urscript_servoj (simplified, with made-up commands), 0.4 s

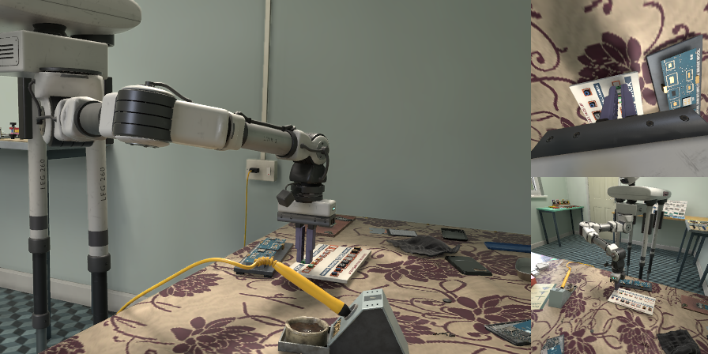R joints 21 94 -98 102 92 -81 -23, 683 251 46, 0 0 -100, -97 -24 0, 8. Torso joints 427. Base. Camera 1211 -631 332, -58 81 -12, 81 59 4
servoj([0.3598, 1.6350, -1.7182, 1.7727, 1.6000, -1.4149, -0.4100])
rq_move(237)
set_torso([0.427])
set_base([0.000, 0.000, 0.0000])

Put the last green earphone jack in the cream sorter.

servoj([0.3521, 1.6212, -1.7280, 1.7552, 1.5843, -1.4051, -0.4131])
rq_move(242)
set_base([0.000, 0.000, 0.0002])
